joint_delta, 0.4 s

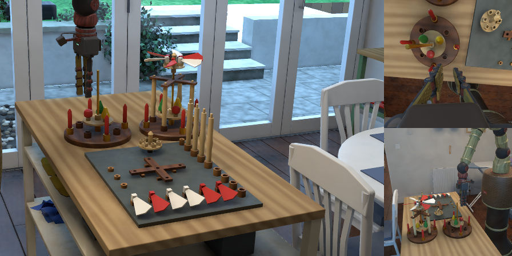R joints -20 26 31 91 1 31 22, 561 198 991, 0 1 -100, -6 -100 -1, 27. Torso joints 381. Base. Camera -308 -1543 1561, 56 75 -33, 81 -58 5

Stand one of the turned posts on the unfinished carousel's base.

R602543455422488584547500 B500500500
